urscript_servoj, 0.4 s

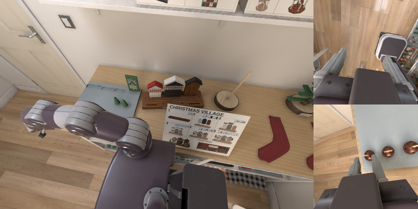R joints 0 61 28 49 -51 41 133, 614 -305 80, 20 -51 -83, -97 1 -24, 30. L joints 48 19 22 106 0 33 -48, 301 454 208, 0 0 -100, 0 -100 0, 94. Torso joints 751. Base. Head -80 59. Camera -45 -66 831, 9 -51 -86, -98 -17 0
servoj([0.0051, 1.0561, 0.4870, 0.8501, -0.8871, 0.7208, 2.3239]) # right
rq_move(174) # right
servoj([0.8375, 0.3299, 0.3843, 1.8573, 0.0013, 0.5709, -0.8387]) # left
rq_move(0) # left
set_torso([0.751])
set_base([0.000, 0.000, 0.0000])
set_head([-1.3960, 1.0288])

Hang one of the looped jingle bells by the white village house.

servoj([0.0174, 1.0930, 0.4769, 0.8231, -0.8920, 0.7135, 2.3168]) # right
set_base([0.000, 0.000, -0.0001])
